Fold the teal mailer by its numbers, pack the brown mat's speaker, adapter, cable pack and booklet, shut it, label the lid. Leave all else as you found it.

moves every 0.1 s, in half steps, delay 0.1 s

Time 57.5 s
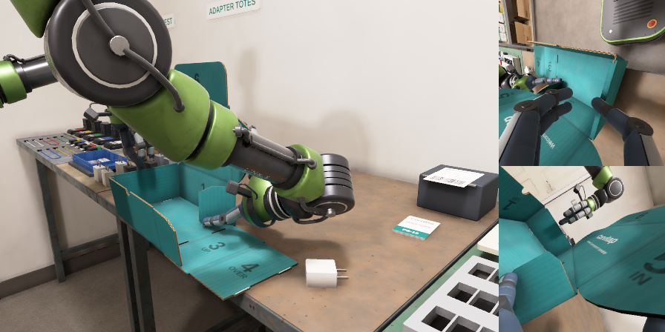C516 R488554415440485578542410515126t500405632i512603628m488602629e467498337 L443548440544576452449566556027t500523645i512478647m488478646e363505400

Rt500484484i500501499 L506528497
Rt500485482 L503526494t500502501
Rt500485483i500501499 L501522496t500505502
Rt500487484 Lt500509503
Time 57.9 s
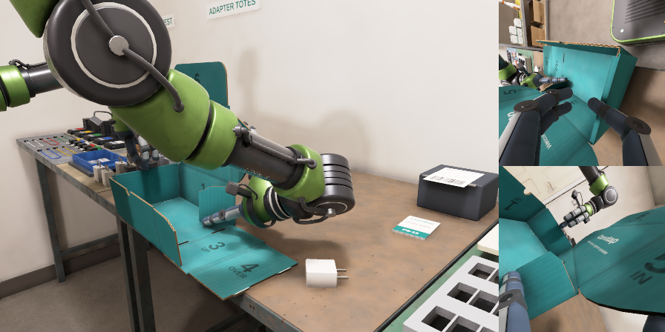C516 R488553415439485578541410515126t500404634i512604627m488602629e468498337 L444551440547572449452570553020t500515643i512478647m488478646e363505401

Lt500512504
Ri500500499 Lt500515505
Rt500487486i500500499 Lt500517505
Rt500482483i500500499 L503502491t500519506
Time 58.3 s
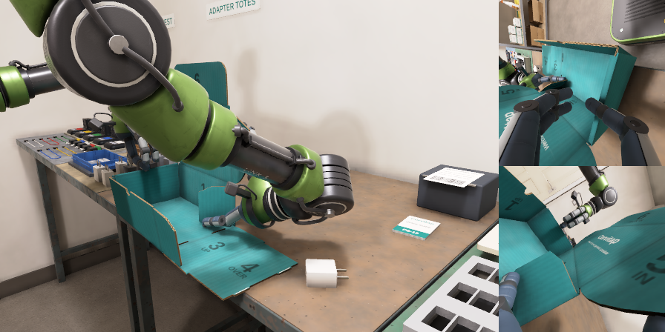C516 R488554415439485578541410515126t500405632i512601630m488602629e468498337 L444552440547572449452569554018t500514642i512478647m488478646e363505401

Rt500482482 L505490489t500521506
Rt500483481i500504497 L508472486t500522505
Rt500484482i500506496 L510456484t500521504
Rt500486484i500506496 L508456486
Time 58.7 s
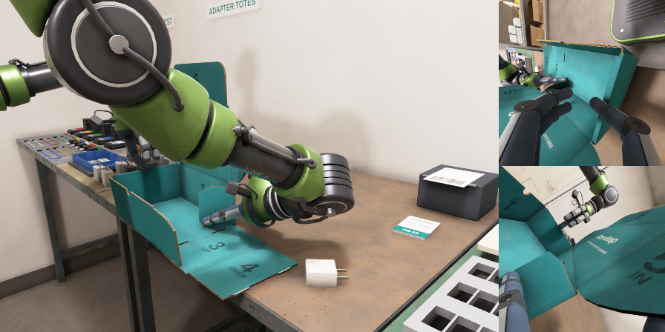C516 R488553415440485578542410515126t500403633i512601630m488602629e468498337 L445549439547572449452569554031t500526647i512478647m488478646e364505401

Rt500488485i500503497 Lt500508501
Rt500487484 Lt500492498
Rt500487484i500499500 Lt500487497
Rt500487486 Lt500487497
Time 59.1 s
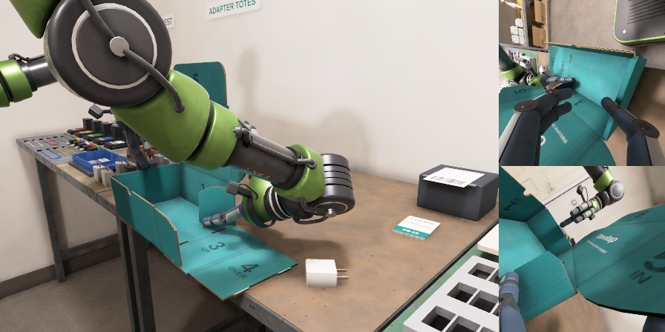C516 R488553415440485578542410515126t500403631i512603628m488602629e467498337 L446544437547572448452570553035t500531647i512478647m488478646e364505401

Rt500486485
Rt500487484i500502498
Rt500487484
R506498497493502499500t500486484 L518502487510500501500t500496500i500505500m500505500
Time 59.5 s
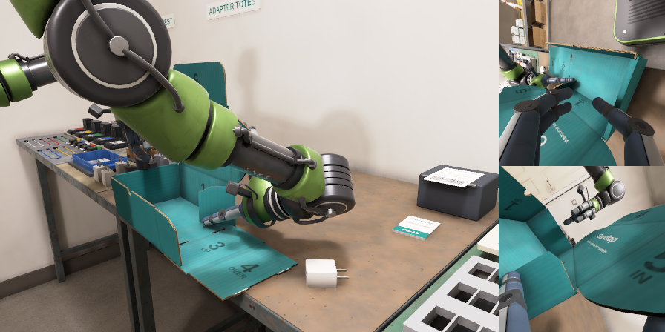C516 R488554415439485578542410515126t500405634i512602629m488602629e467498337 L446544437547572448452570553028t500524645i512478647m488478646e364505401

R520490494480506503500t500487484 L550510465527504504500t500496500
R541486472473512508500t500487484i500503497 L580524446543508505500t500496500i500505500
R565488438476518508500t500490487 L595536436552510506500t500496500i500505500m500505500
R585488409483524506500t500490488i500501499 L587560442547508503500t500496500i500505500m500505500
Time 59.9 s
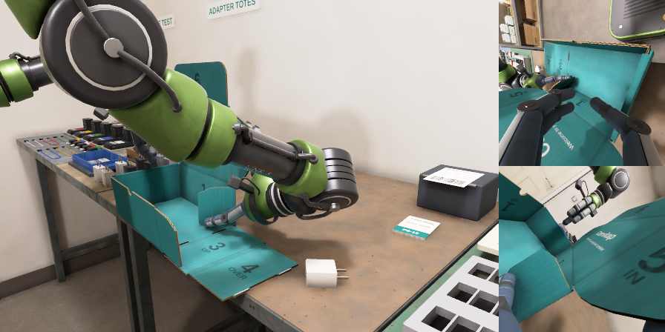C516 R492552414443491581545413522126t500397627i512602629m488602629e466499335 L454547433544579458452560563020t500520645i512483647m488483646e366505400

R593492389487528504500t500496493 L563586461531506502500t500496500i500505500
R564488387494524494500t500506504i500494504m500494504 L539608479t500496500i500506500m500505500
R506482392501518473500t500507505 L523616494t500496500i500506500m500505500
R450476399508510455500t500510507i500489507m500489507 L514610500t500496500i500506500m500505500
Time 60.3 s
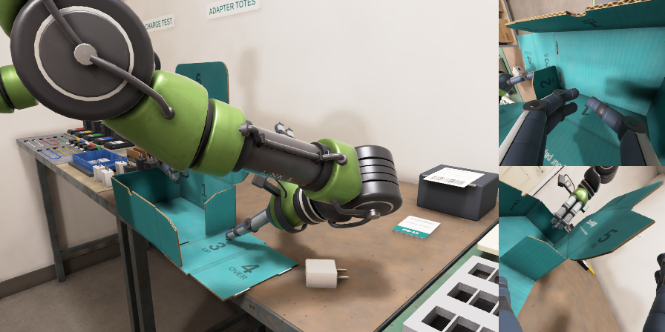C516 R505551397454496589549415521126t500400629i512599631m488600630e462502327 L464560427541586470453548574010t500515645i512489647m488488647e369504399

R408472400512506439500t500506504i500495503m500495503 L506590506t500496500i500506500m500505500
R388472397511502433500t500509507i500491506m500491506 L499566507t500496500m500505500
R379484398507492440500t500508506 L497540506t500496500m500504500
R378496402503482453500t500507504i500495503m500494503 Lt500497501m500503500
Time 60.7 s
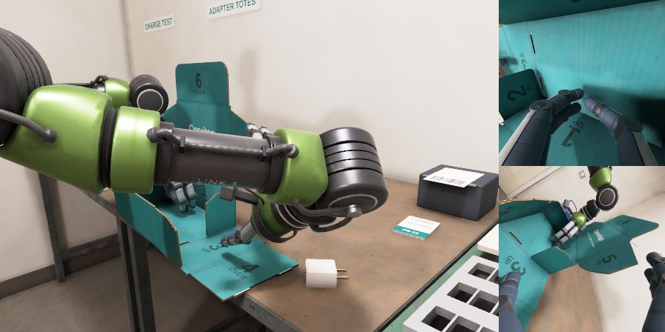C516 R492548382458505590521403516126t500409635i512590636m488591636e434505318 L466573428541586470453548574000t500508644i512495647m488494647e371504400

R377508415499472463500t500505503i500495503m500495503 Lt500500502
R379514441495468468500t500511507i500489507m500488508 Lt500499500i500506498m500505498
R390516494492468470500i500488507m500490507 L500510497t500490494i500515493m500514493
R415516543494470475500t500511506i500488507m500489507 Lt500481487i500522488m500522488
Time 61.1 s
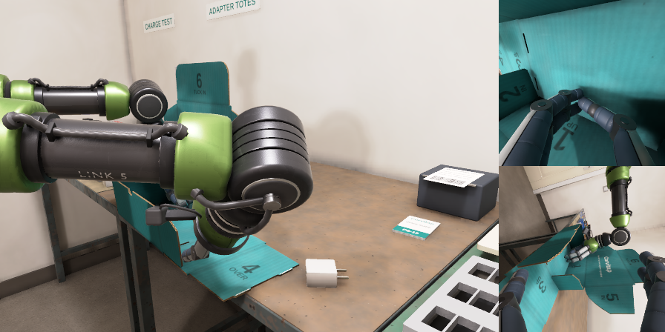C516 R473549369448516584497402518126t500418641i512582642m488582642e416503316 L465574428542586470454548574000t500503643i512494647m488495647e371504400

R473518563503478486500t500513502i500488503m500486503 L499510499t500479486i500524487m500522488
R528520566510486498500t500513501i500489501m500486501 Li500523488
R557520577t500512500i500487500m500488500 Lt500484489
R555520589t500512500i500488500m500489500 Lt500484490
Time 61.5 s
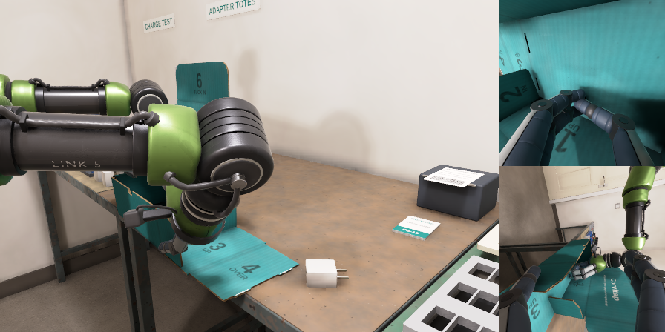C516 R470553379440519578489402515113t500435645i512565646m488564647e421504314 L466574428542586470454548574000t500499640i512497645m488500645e372504400

R526516606t500511500i500488500m500489500 Li500521489
R491516608501496499500t500508501i500494501m500493501 Lm500517490
R457514594501488499500t500519501i500486501m500485501 Lt500487492i500519490m500515491
R435514573500478500500t500531498i500477500m500476500 Lt500493496i500514494m500510495
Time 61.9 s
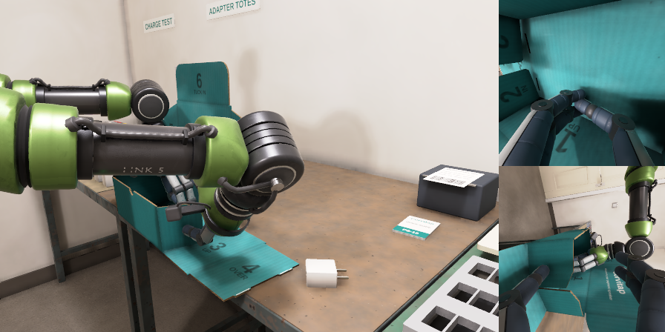C516 R472555393438518577489402514093t500445646i512555647m488555647e431505316 L466574428542586470453548574000t500498640i512497645m488500645e372504400

R430510547500476500500t500533496i500474499m500474499 Lt500498499i500509497m500505498
R435506527500476500500t500528493i500476496m500477496 Lt500504502i500504499m500501500
R455504509t500480500i500511499m500512499 Lt500508503i500501500m500497501
R483502500500496500500t500468502
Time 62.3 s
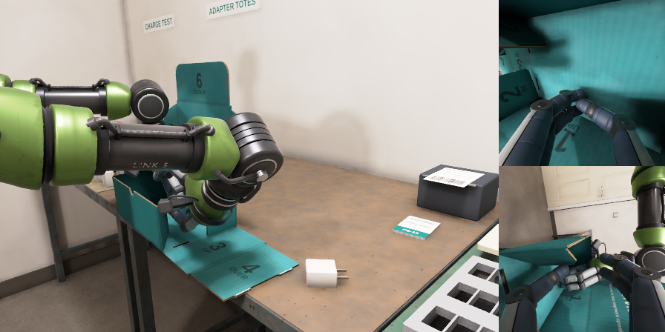C516 R461557400429518568487402512035t500477642i512529645m488529645e432505316 L466574428542586470453548574000t500502642i512495646m488499646e372504400

R534506485500516500500t500462501i500519501m500519501 Lt500506502
R572508475500532500500t500475498 Li500503500
R570508476500532500500 Lm500498501
Rt500494499 Lt500494497i500512496m500506497
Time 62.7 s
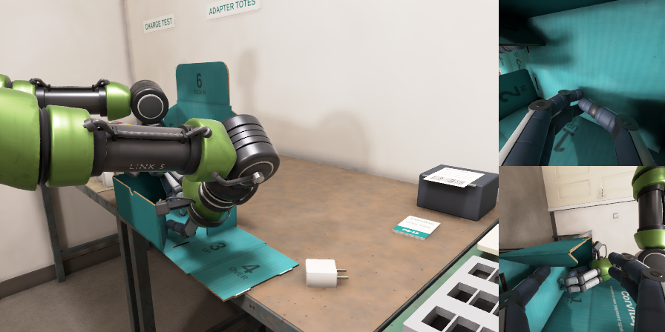C516 R467557398435518574488402513091t500439644i512547646m488547646e431505316 L465574428542586470454548574000t500504642i512494646m488498646e372504400

Rt500502500 Lt500484490i500520491m500514492
Rt500512502 Lt500480487i500523488m500518489
Rt500514502
Rt500513502 Lt500484490
